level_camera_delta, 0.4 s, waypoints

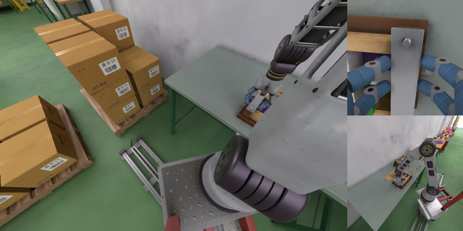R 403 439 369, 8 100 -5, -77 9 63, 34, tips 19 -24 146, 18 26 146, -18 23 146, -18 -27 147. Base. Camera 520, 0 83 56, 100 0 0

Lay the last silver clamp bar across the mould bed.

R502493499500500500514t500493500i500507500m500510500r500494500 B500500500
